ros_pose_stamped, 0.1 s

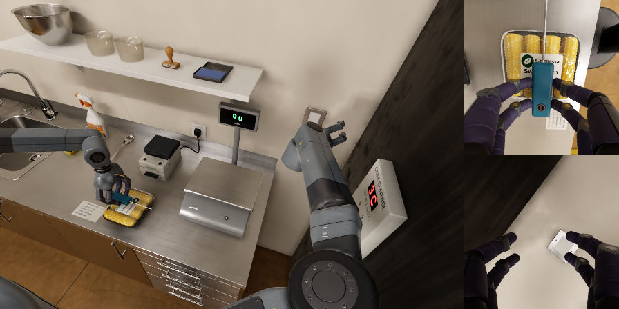R 885 -542 416, 90 -37 -24, 16 77 -61, 89, tips 22 -54 176, 22 54 176, -22 54 176, -22 -54 176. L 540 217 97, 0 0 -100, -100 0 0, 33, tips 22 27 175, 22 -25 175, -22 -26 175, -22 26 175. Camera 112 -382 938, 70 18 -69, 30 -95 6
right_pose: {position: {x: 0.8845, y: -0.5421, z: 0.4158}, orientation: {x: -0.116, y: 0.778, z: -0.316, w: 0.531}}
right_gripper: {position: 0.0890}
right_thumb: {thumb_x: 0.0223, thumb_y: -0.0543, thumb_z: 0.1762}
right_index: {index_x: 0.0221, index_y: 0.0539, index_z: 0.1758}
right_middle: {middle_x: -0.0221, middle_y: 0.0544, middle_z: 0.1759}
right_ring: {ring_x: -0.0221, ring_y: -0.0537, ring_z: 0.1760}
left_pose: {position: {x: 0.5404, y: 0.2169, z: 0.0970}, orientation: {x: 0.709, y: -0.706, z: 0.000, w: 0.001}}
left_gripper: {position: 0.0326}
left_thumb: {thumb_x: 0.0221, thumb_y: 0.0267, thumb_z: 0.1751}
left_index: {index_x: 0.0221, index_y: -0.0251, index_z: 0.1750}
left_middle: {middle_x: -0.0221, middle_y: -0.0258, middle_z: 0.1750}
left_ring: {ring_x: -0.0221, ring_y: 0.0258, ring_z: 0.1752}

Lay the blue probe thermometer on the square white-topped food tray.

right_pose: {position: {x: 0.8849, y: -0.5419, z: 0.4155}, orientation: {x: -0.116, y: 0.778, z: -0.316, w: 0.531}}
right_gripper: {position: 0.0894}
right_thumb: {thumb_x: 0.0222, thumb_y: -0.0545, thumb_z: 0.1762}
right_index: {index_x: 0.0221, index_y: 0.0543, index_z: 0.1758}
right_middle: {middle_x: -0.0221, middle_y: 0.0540, middle_z: 0.1759}
right_ring: {ring_x: -0.0221, ring_y: -0.0541, ring_z: 0.1760}
left_pose: {position: {x: 0.5406, y: 0.2169, z: 0.0819}, orientation: {x: 0.709, y: -0.706, z: 0.000, w: 0.001}}
left_gripper: {position: 0.0176}
left_thumb: {thumb_x: 0.0221, thumb_y: 0.0148, thumb_z: 0.1712}
left_index: {index_x: 0.0221, index_y: -0.0072, index_z: 0.1689}
left_middle: {middle_x: -0.0221, middle_y: -0.0068, middle_z: 0.1687}
left_ring: {ring_x: -0.0221, ring_y: 0.0072, ring_z: 0.1691}
